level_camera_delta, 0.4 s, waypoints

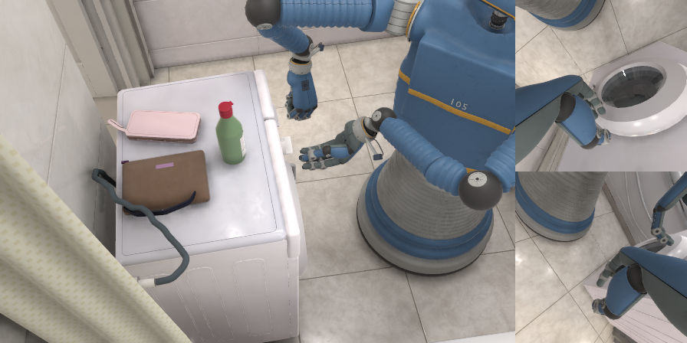R 40 1630 1422, -41 88 23, 36 39 -85, 20, tips 26 43 198, 37 107 200, 3 70 119, -19 64 107. L 79 1506 1072, -97 18 -13, -13 -93 -33, 45, tips 26 -38 198, 37 -109 200, 7 -109 199, -22 -110 194. Camera 2214, -5 82 56, 100 7 0

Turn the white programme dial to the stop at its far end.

R500500500500500500499t500500500i499500500m500500500r500500500 L499331455520498524497t500498500i500500500m500500500r500500500
